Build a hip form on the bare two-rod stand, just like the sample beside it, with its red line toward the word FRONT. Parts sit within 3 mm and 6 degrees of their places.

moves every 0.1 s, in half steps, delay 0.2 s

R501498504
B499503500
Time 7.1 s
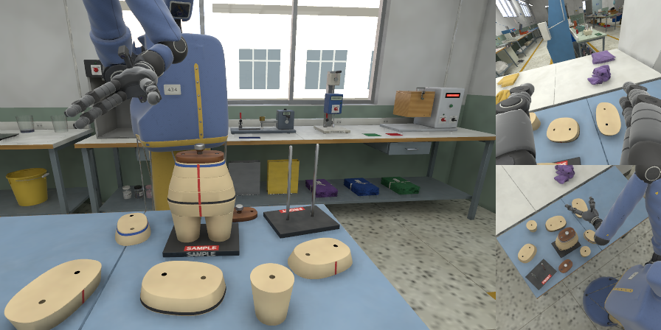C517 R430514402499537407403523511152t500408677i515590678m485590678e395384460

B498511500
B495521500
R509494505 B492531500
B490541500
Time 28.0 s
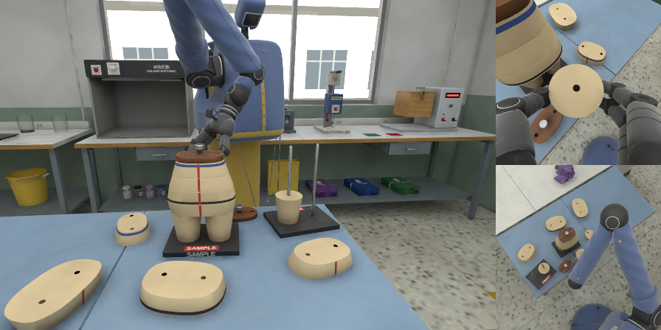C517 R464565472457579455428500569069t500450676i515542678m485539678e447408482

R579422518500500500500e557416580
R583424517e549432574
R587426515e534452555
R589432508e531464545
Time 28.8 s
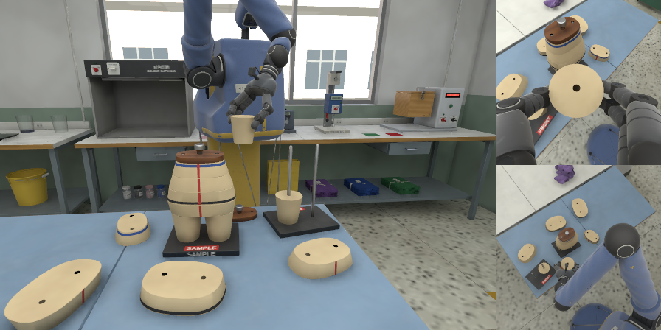C517 R500531479457579456428500569069t500450676i515542678m485539678e466382509

R601458482e570486549
R602468474499498498500e563504521
R600478465e565518507
R599488461e571526502
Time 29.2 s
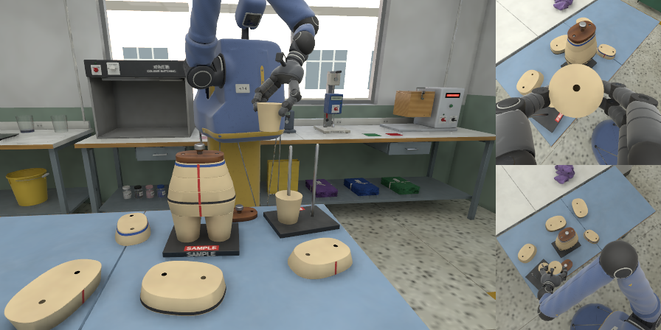C517 R522521476457579456428499569068t500450676i515542678m485539678e481377521

R597498461e574534499
R586512464e571540492
R572522468e563542485
R546530478e546538484
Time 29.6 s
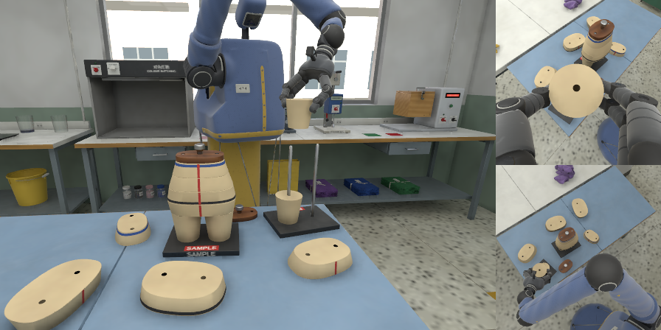C517 R540519469457579456427499569068t500450676i515542678m485539678e496381523

R524532488
R507520497
hold
R500498503
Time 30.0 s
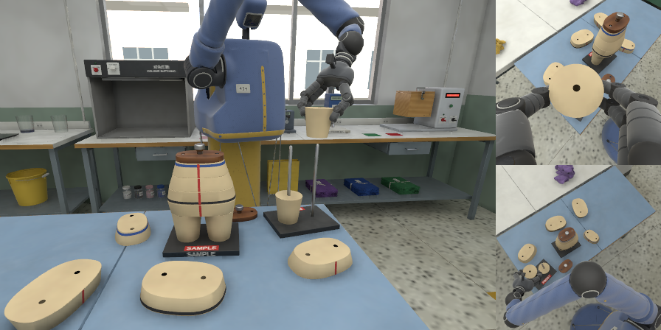C517 R554524462457579456428499569068t500450676i515542678m485539678e506389521

hold
hold
R501502502502500499500
R501506502
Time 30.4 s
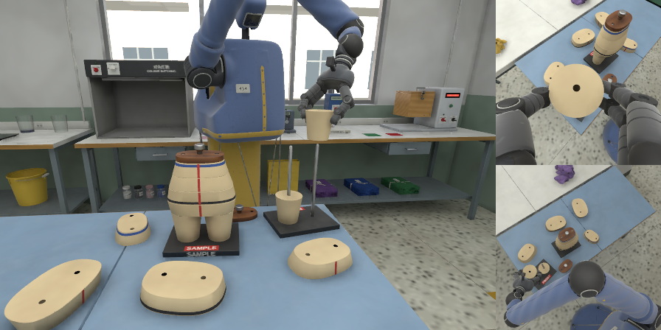C517 R554526462458579455427500568068t500450676i515542678m485539678e506390520

R500508500502500499500
R500508503502500499500
R500508503502500499500
R500506503
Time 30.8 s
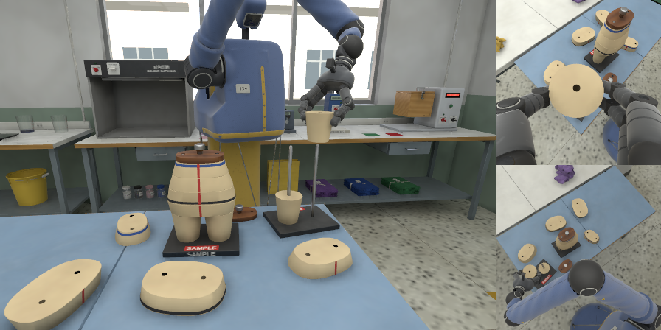C517 R554528461458580456427500569068t500450676i515542678m485539678e506390519

R501506502
R503508503
R503508503
R501504504
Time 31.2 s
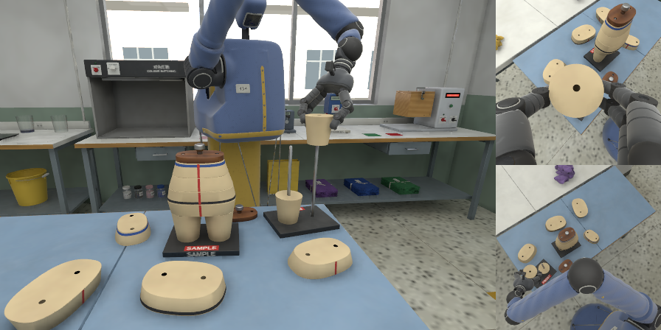C517 R554530461459580457427500569068t500450676i515542678m485539678e506391517

R501500504
hold
hold
R501518502
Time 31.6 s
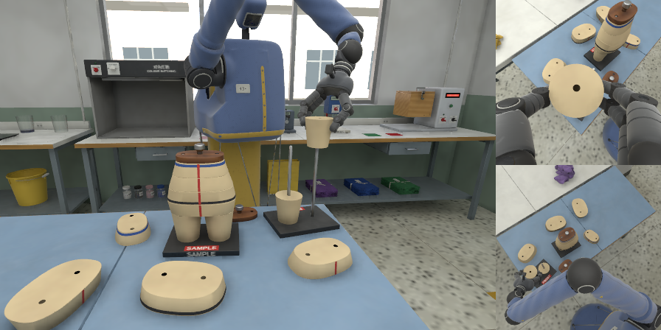C517 R554532462459580457427500569068t500450676i515542678m485539678e506392516

R501538502
R501554502e522534477
R501560502e525538477
R501572504e527548470
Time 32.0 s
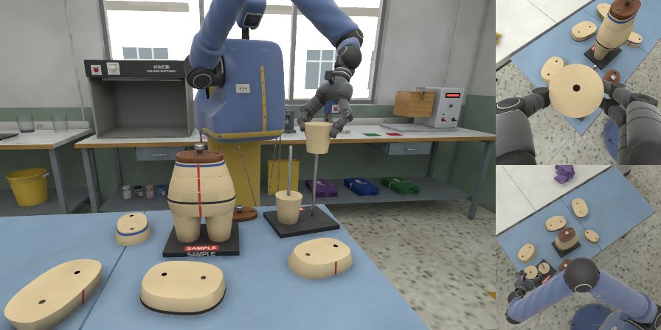C517 R554538461459580457427500569068t500450676i515542678m485539678e508395514

R501584504e531558465
R501592502e534566462
R503598503e530574458
R501598504e514592437
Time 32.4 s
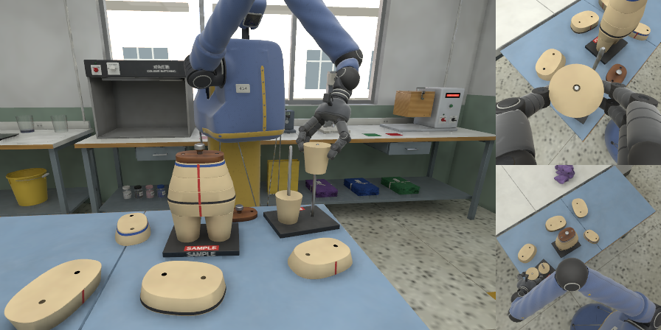C517 R554555461459580457427499569068t500450676i515542678m485539678e514404509

R500594503e511592440
R498582501
R501570504500498500500
R503558503
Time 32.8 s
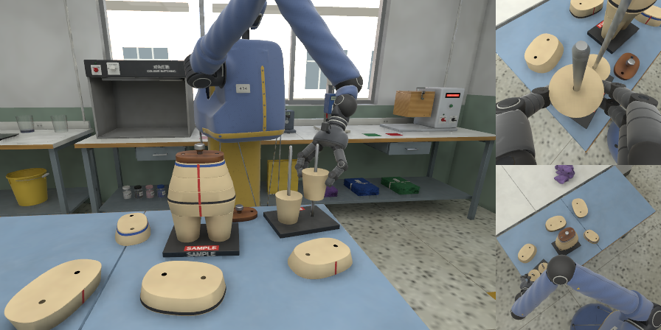C517 R554576461459580457428499569068t500450676i515542678m485539678e518422498

R503548503e504554473
R501536502e495552468
R500524503e490542472
R500512503
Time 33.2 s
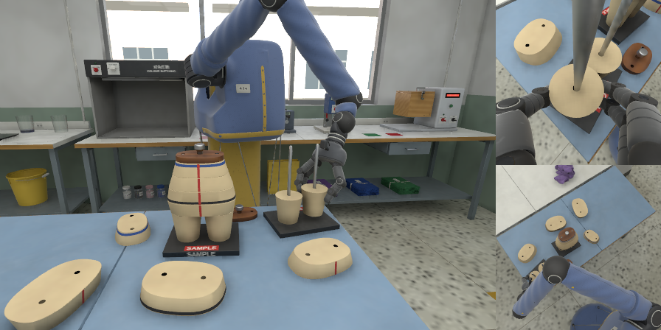C517 R554588462459580457427499568068t500450676i515542678m485539678e521434493

hold
hold
R501498502t500517498i500486498m500486498
R501496502t500506500i500495500m500495500
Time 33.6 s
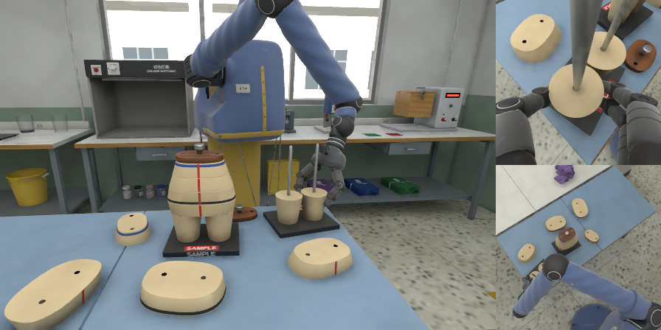C517 R554591462459580457427499568068t500450676i515542678m485539678e520439490

Rt500499500i500501500m500501500
Rt500498500i500502500m500502500
Rt500497500i500503500m500503500
Rt500496500i500504500m500504500
Rt500489500i500514500m500517500
Rt500489500i500515500m500518500
Rt500494500
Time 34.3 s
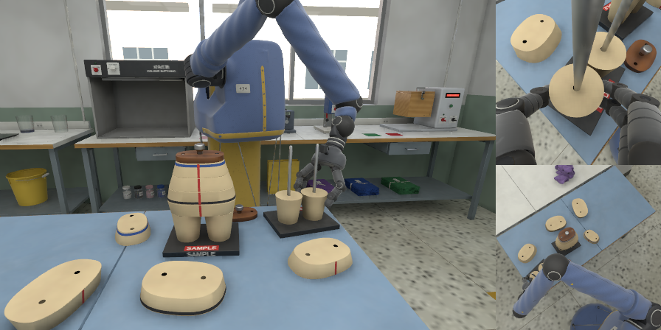C517 R554591461459580457427499568076t500446676i515546678m485543678e520438490

Rt500499500
R500494503t500499500i500504500m500504500
R503474507t500490500i500511500m500511500
R504448512t500482500i500519500m500518500
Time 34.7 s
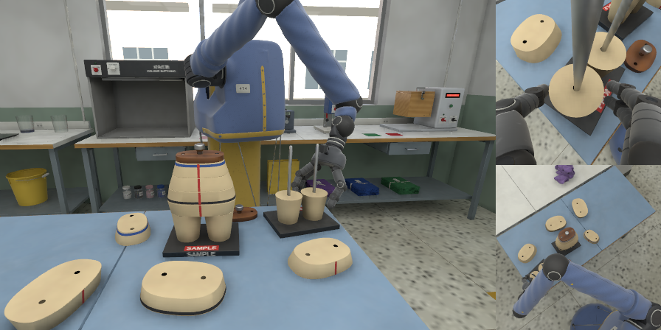C517 R554591461459580457427499568101t500437677i515560678m485560678e520438490

R502424512497504497500t500477500i500521500m500523500
R495410507495506497500t500486500i500516499
R484400500492510493500e461432516
R474398493491514492500t500496500e450428515
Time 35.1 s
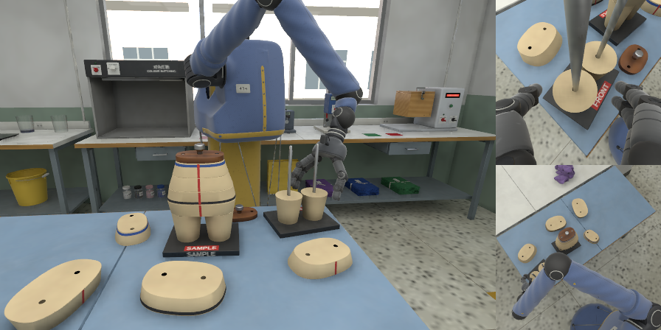C517 R555581463459580456428501569138t500419677i515579679m485579679e517431492

R464398488490518490500
R457402481488518489500t500499500e436432510
R448408477486520489500e445416534
R443410474486520489500e444420535
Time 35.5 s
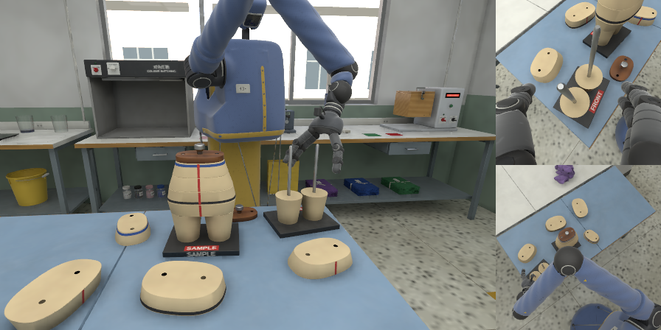C517 R551563462460580455433509574152t500411677i515587678m485587678e506415495

R441414471484522487500e428438519
R435420467485522484500e415452507
R430426464485522484500e410460503
R429428463483524483500e410464503
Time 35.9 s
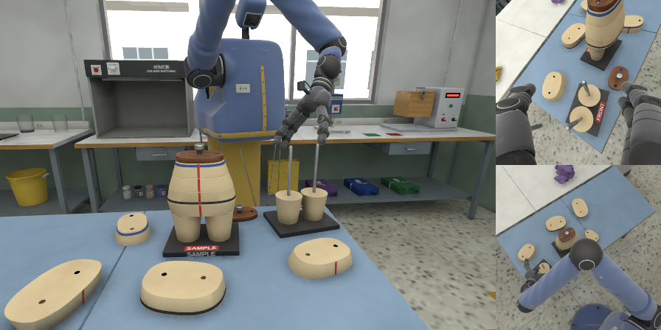C517 R538541455462579452448525582152t500411677i515587678m485587678e491398501

R426434462483526483500e409470502
R425438461482526481500e406474501
R422442458482524481500e404480503
R419448457482524481500e403486501
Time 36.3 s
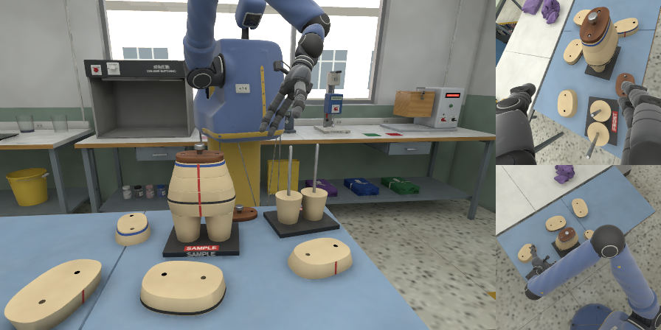C517 R522526446464578450468540586152t500411677i515587678m485587678e470389502

R419454457481526479500e403492501
R419460457482526478500e403496501
R419466457482524478500e403502501
R421470456482524478500e405508500
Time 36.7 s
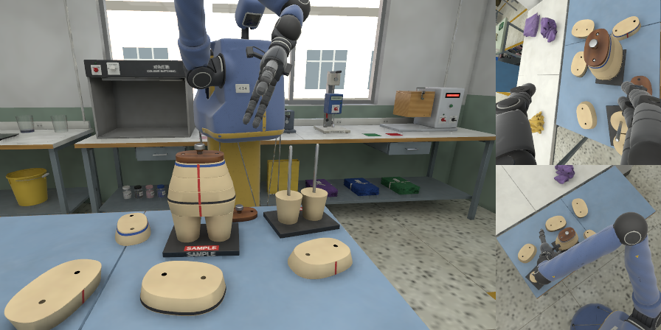C517 R504515436466577446492554583152t500411677i515587678m485587678e448385503

R422478458484524480500e411514498
R427484461486522480500e409526489
R426490459485522479500e401538485
R419496457484524477500
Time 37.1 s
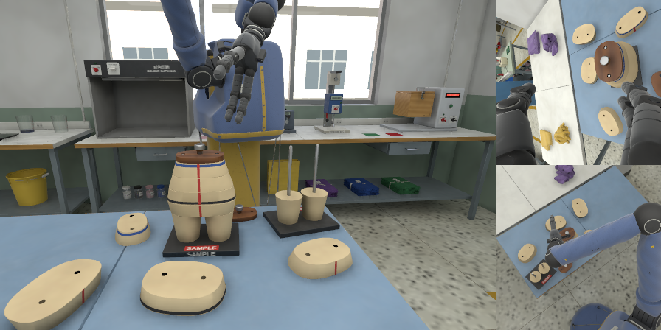C517 R487510425469576443516563576152t500411677i515587678m485587678e428385504

R416502457484524477500
R419504457484524477500
R419512457484524477500e411544498
R419520457486524476500e412548499
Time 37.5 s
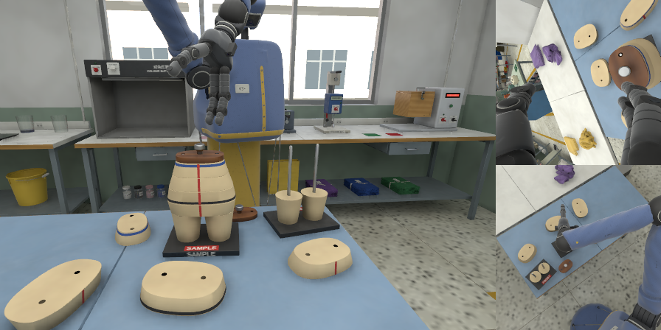C517 R470509415472575441540565564152t500411677i515587678m485587678e406393502

R422526458486522476500e411556498
R422530458484522474500
R422538458484522474500
R423544459487522474500e407586496
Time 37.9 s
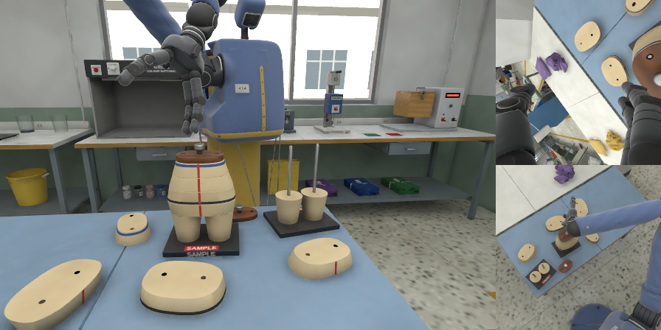C517 R452514405474574438562562548152t500411677i515587678m485587678e387402502

R427550461487522474500e409592499
R427554461486524473500e414594502
R431562463486522473500
R436564465489520473500e418610504
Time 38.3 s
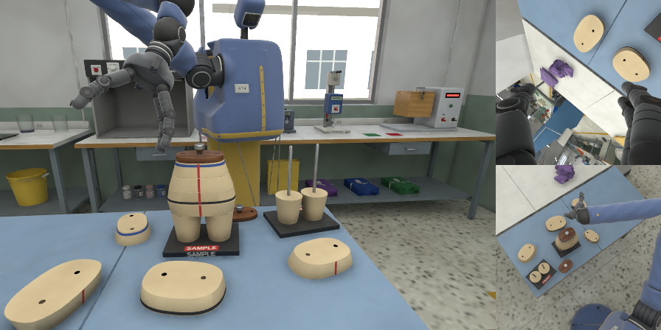C517 R437522396478573436578553533152t500411677i515587678m485587678e368419502

R441570468490518475500e417630505
R442576470488518476500
R446580471488518476500
R453582474490518475500
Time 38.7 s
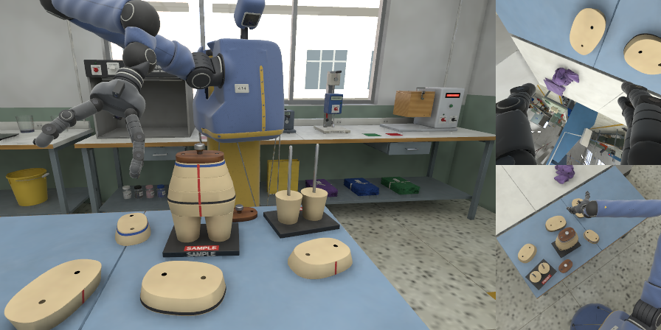C517 R422536387481572434591538515152t500411677i515587678m485587678e352441502

R460588479491516476500e466570509
R462594482491516476500e472560510
R469598484491514479500e481558502
R474600487492512481500e487558497
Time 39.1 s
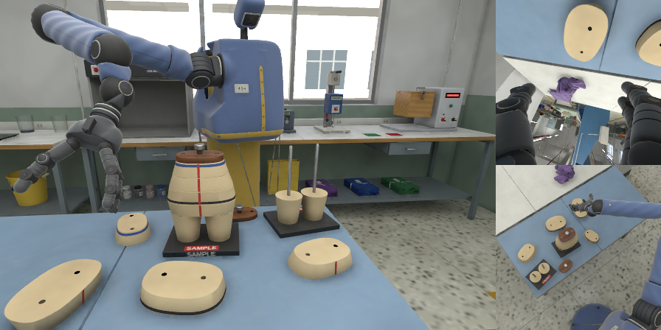C517 R411554381484571432598521499152t500411677i515587678m485587678e343457504

R484596493493510482500e493548495
R489586496495510484500e500542490
R497570500496506485500e500540490
R501556502497504490500e496544495
